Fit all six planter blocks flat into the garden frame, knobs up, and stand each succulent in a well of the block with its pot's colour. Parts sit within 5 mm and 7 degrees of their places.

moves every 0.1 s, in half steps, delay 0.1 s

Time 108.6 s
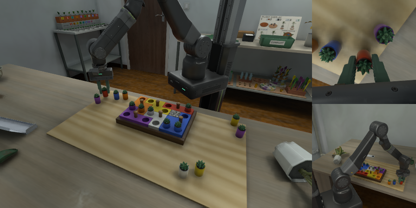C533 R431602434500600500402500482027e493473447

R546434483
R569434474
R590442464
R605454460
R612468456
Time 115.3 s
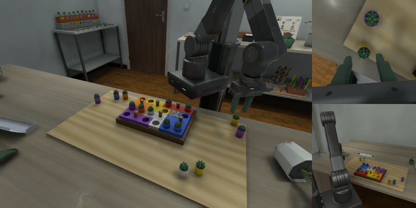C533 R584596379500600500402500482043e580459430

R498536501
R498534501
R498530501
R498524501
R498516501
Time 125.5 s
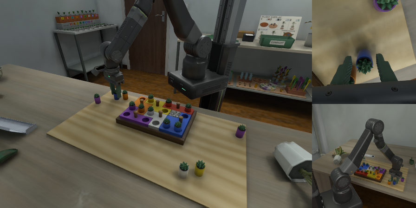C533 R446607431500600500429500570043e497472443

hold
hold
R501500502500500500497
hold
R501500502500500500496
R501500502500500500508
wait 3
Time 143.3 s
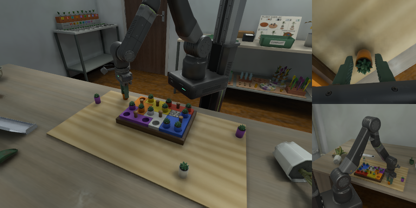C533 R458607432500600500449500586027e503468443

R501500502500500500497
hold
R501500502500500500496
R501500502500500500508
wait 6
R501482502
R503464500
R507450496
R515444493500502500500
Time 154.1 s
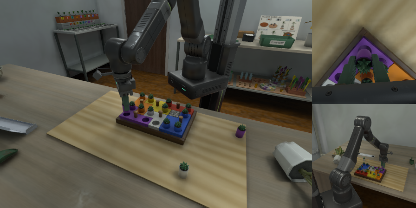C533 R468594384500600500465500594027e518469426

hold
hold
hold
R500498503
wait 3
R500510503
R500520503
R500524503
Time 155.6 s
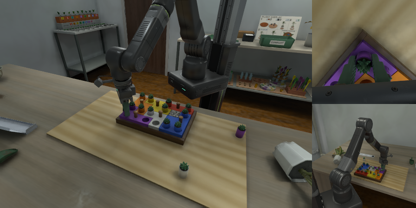C533 R468602385501600499465501594036e515473422

hold
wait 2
R500480503
R501460502
R501444502
R504440499
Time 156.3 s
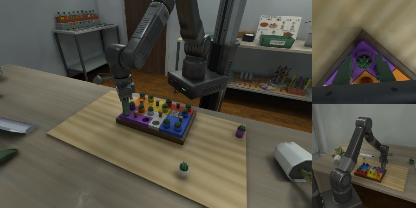C533 R468596385501600499465501594040e517469426

R516442484
R532448463500500500503
R551456437
R569464417
R577476408
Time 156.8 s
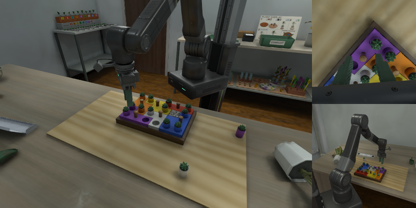C533 R476583374501600499465501594043e527465425

R579484404500500500500
R579490404
R580496405500500500500
R578502406
R577508405
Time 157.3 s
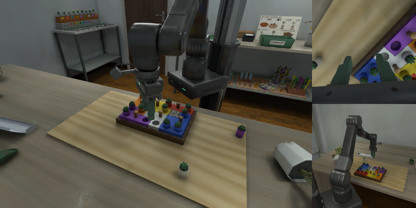C533 R498580347500600500465500594043e537471413

R576518406
R575528409
R567540421
R553546438498500501500
R532544463
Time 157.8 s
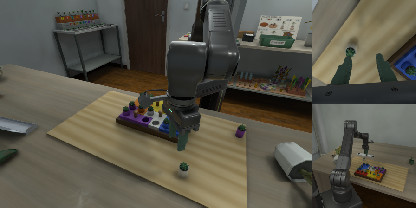C533 R517588323500600500465500594043e546485398

R514534483
R505518496
R503504500
hold
hold
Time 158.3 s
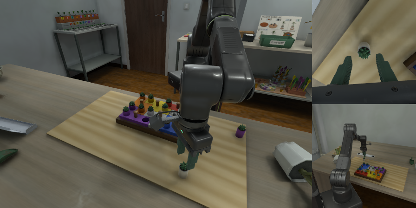C533 R520594319500600500465500594043e547488395

R500512503
R500526503
R501534502
R501534502
R501532502
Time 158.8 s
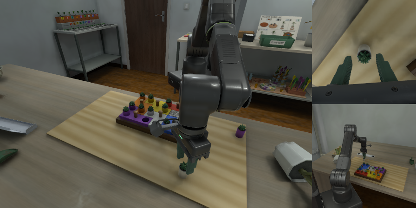C533 R520601319500600500465500594043e546491393

R500530503
R500522503
R500514503
R501508502
hold
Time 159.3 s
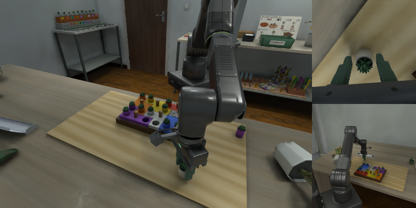C533 R520607319500600500465500594043e546494391

hold
R500496503500500500483
hold
hold
hold
R501498502500500500497
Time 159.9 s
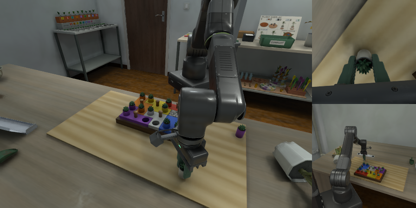C533 R520607319500600500465500594027e546495391

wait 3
R501480504
R499460506
R496444514
R492436525
R483430545
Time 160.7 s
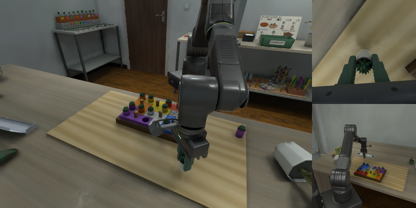C533 R519597322500600500465500594027e546488395

R474430566500502500500
R465442586500506500500
R461458603500506500500
R457476611500506500500
R455490612500506500500
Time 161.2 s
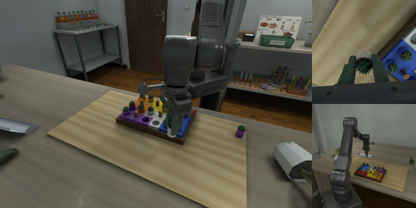C533 R511584342500600499468501595027e543473409

R455502612500506500500
R458510605503506500500
R468526581
R479542553500502500500
R490544529
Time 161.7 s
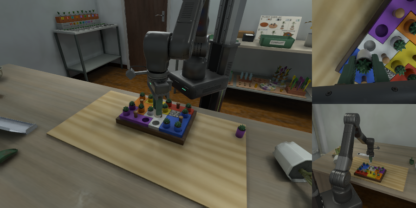C533 R500588368500600500473500596027e538464423

R496536511
R500520503
hold
hold
R501508502
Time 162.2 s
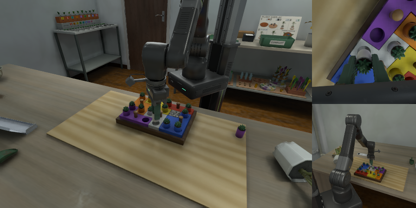C533 R499594370500600500473500596027e535466420

R501520502
R501526502
R500524503
R500520503
R500518503500500500513
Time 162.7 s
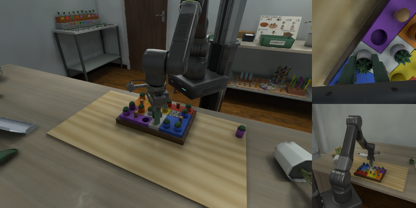C533 R499601370500600500473500596027e534469416

R501510502
hold
hold
hold
hold
hold
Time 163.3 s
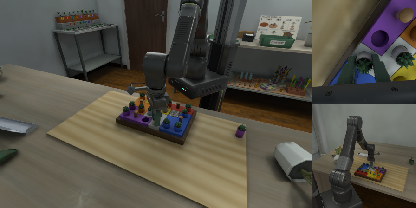C533 R499602370500600500473500596039e533470415

hold
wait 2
R500478503
R501458504
R501446504
R504442502
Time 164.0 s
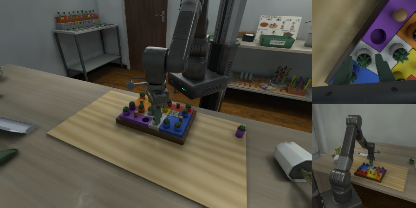C533 R499595370500600500473500596040e535466420

R523442499
R549448496500500500503
R580456493500498500500
R604464491500496500500
R619472490500496500500
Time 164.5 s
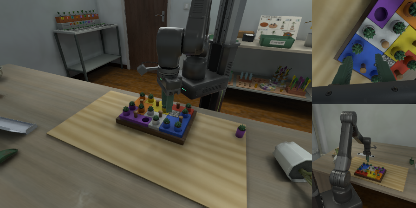C533 R515582368500600500472500596043e546459428

R624482490500496500500
R624490490500496500500
R623496489499496498500
R623504489499496498500
R623510489499494498500
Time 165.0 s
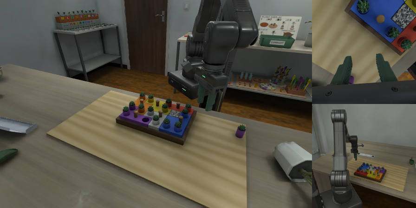C533 R549580365499600500468500595043e562457431

R622520487
R618530488502496499500
R602542491
R582548492499498498500
R550544495
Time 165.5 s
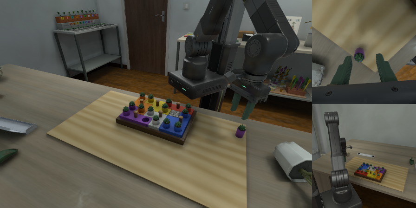C533 R579589362499600500465500594043e576462425

R524536498
R506520501
hold
hold
hold
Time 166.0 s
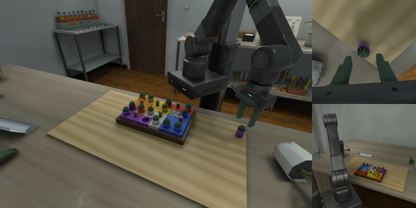C533 R582594362500600500465500594043e578464422

hold
hold
R498500501
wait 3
R498512501
R499526498
R499536498
R498536501
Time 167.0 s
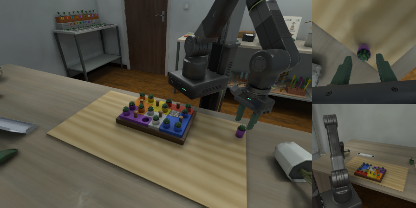C533 R582598361500600500465500594043e579466420

R500534503
R498530501
R498524501
R498516501
R500508503
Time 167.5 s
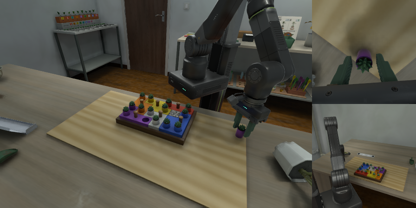C533 R582607361500600500465500594043e581471414

hold
hold
R498498501500500500483
hold
hold
hold
